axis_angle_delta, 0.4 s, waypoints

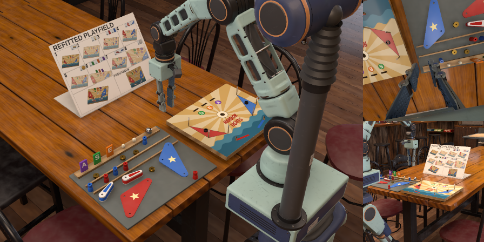R 533 -36 182, -1 -1 -100, 0 100 -1, 27. Base. Camera -446 907 1154, 55 -57 -61, -72 -69 0

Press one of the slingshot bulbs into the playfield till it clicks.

position: 8.0 9.2 -10.5; rotation: 0.30 -0.95 -0.04 0.5; gripper: 2.7
base: 0.0 0.0 0.0
